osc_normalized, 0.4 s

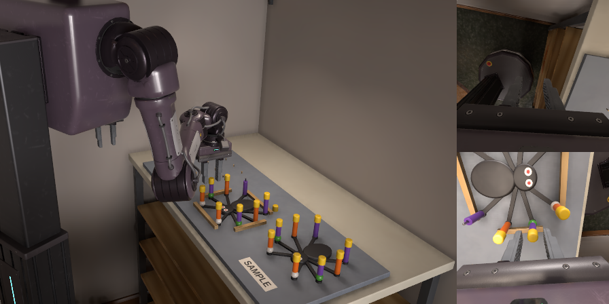R 429 -129 88, 0 0 -100, -91 42 0, 34. L 333 241 137, 0 0 -100, 93 -36 0, 34. Base. Camera -590 -898 745, 75 52 -40, 59 -81 4

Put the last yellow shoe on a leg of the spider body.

[0.077, -0.224, 0.177, -0.001, -0.003, 0.559, 0.37, 0.000, 0.000, 0.000, 0.000, 0.000, 0.000, 0.37, 0.000, 0.000, 0.000]
